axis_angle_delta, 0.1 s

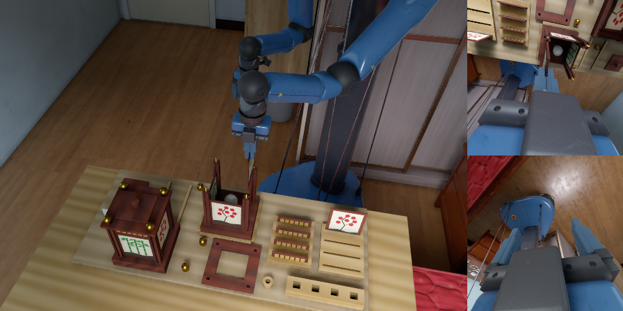R 310 -225 983, 0 0 -100, 0 -100 0, 94. L 633 23 1128, 2 1 -100, 44 -90 0, 4. Base. Camera 1278 475 1940, -54 -43 -72, -62 78 0

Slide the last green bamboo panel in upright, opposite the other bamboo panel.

right position: 0.0 0.0 0.0
left position: 0.0 0.0 -0.6; rotation: 0.53 -0.80 -0.28 0.1; gripper: 0.0
base: 0.0 0.0 0.0
